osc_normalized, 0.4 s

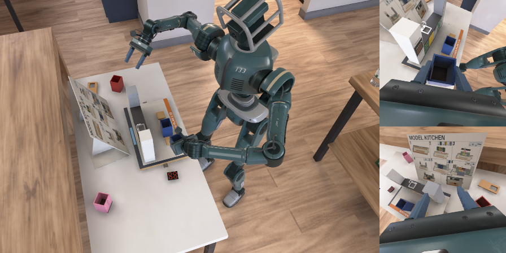R 356 -447 304, 76 12 -64, 16 -99 1, 68. L 456 22 212, -18 -74 -65, -97 23 1, 53. Base. Camera 986 650 1411, -42 -43 -80, -74 67 2

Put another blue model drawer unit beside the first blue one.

[0.000, 0.000, 0.000, 0.000, 0.000, 0.000, -0.23, 0.000, 0.000, 0.000, 0.000, 0.000, 0.000, 0.21, -0.126, -0.415, 0.140]
